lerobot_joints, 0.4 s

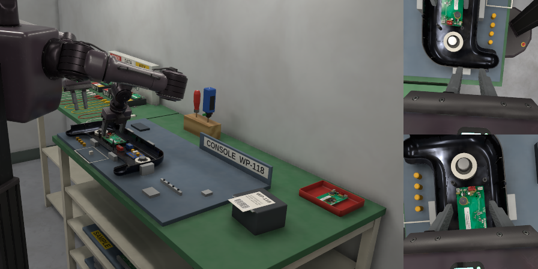R joints 63 56 -79 115 -59 -18 84, 460 -123 60, 25 35 -91, 81 -58 0, 70. L joints 106 22 -119 83 -59 35 29, 509 53 131, -20 -28 -94, -81 59 0, 30. Torso joints 771. Base. Camera -1024 -943 664, 90 26 -34, 29 -95 4
{"right_j1.pos": 62.7, "right_j2.pos": 56.2, "right_j3.pos": -78.5, "right_j4.pos": 114.7, "right_j5.pos": -59.2, "right_j6.pos": -17.5, "right_j7.pos": 83.7, "right_grip.pos": 64, "left_j1.pos": 106.0, "left_j2.pos": 21.8, "left_j3.pos": -119.0, "left_j4.pos": 83.1, "left_j5.pos": -58.7, "left_j6.pos": 35.2, "left_j7.pos": 29.2, "left_grip.pos": 28, "t1.pos": 771.5, "forward.pos": 0.0, "left.pos": 0.0, "turn_left.pos": 0.0}

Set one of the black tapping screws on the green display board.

{"right_j1.pos": 65.3, "right_j2.pos": 65.4, "right_j3.pos": -78.0, "right_j4.pos": 122.0, "right_j5.pos": -60.4, "right_j6.pos": -11.6, "right_j7.pos": 80.0, "right_grip.pos": 16, "left_j1.pos": 105.9, "left_j2.pos": 21.8, "left_j3.pos": -119.0, "left_j4.pos": 83.3, "left_j5.pos": -58.6, "left_j6.pos": 35.0, "left_j7.pos": 29.3, "left_grip.pos": 28, "t1.pos": 772.4, "forward.pos": -0.1, "left.pos": -0.2, "turn_left.pos": 0.0}
